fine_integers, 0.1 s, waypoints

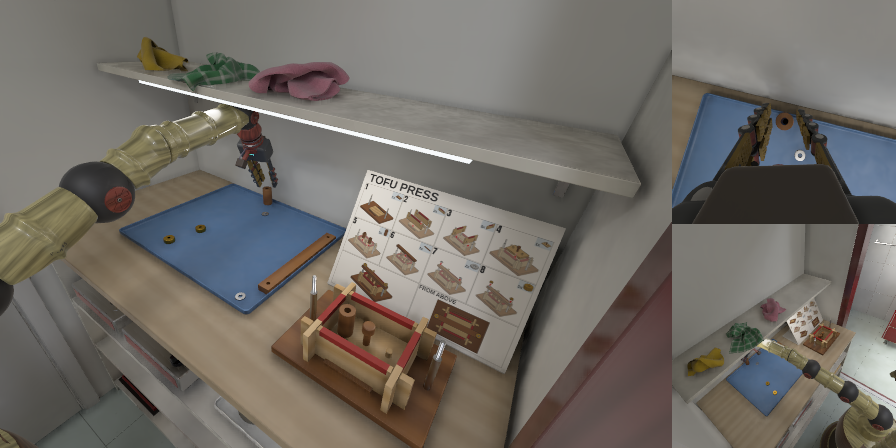R 926 335 93, 39 23 -89, 45 -89 -3, 41. Base. Camera 338 -512 554, 64 56 -52, 69 -72 6
92550,33486,9315,-28535,-6664,-6720,4084,0,0,0

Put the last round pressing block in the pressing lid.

92420,33387,9295,-28532,-6660,-6724,4083,-46,-36,0
